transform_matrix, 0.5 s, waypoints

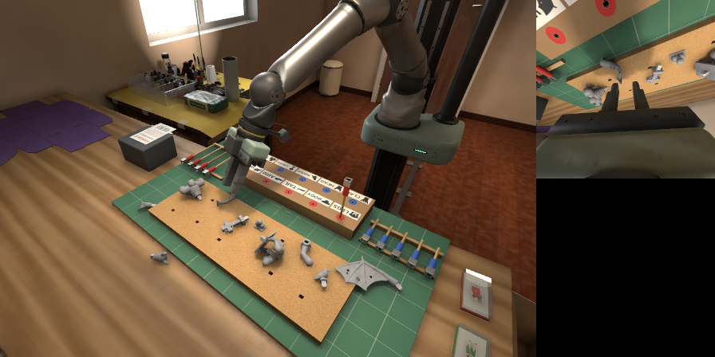R 748 -215 81, 46 -15 -88, 39 92 5, 24. Base. Camera 1122 138 491, -66 -44 -61, -56 83 0
matrix: -0.800 0.385 0.459 0.748 0.360 0.921 -0.146 -0.215 -0.479 0.049 -0.876 0.081; gripper: 0.024
base: 0.000 0.000 0.000

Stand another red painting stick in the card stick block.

matrix: -0.993 0.057 0.107 0.694 0.062 0.997 0.047 -0.355 -0.104 0.054 -0.993 0.060
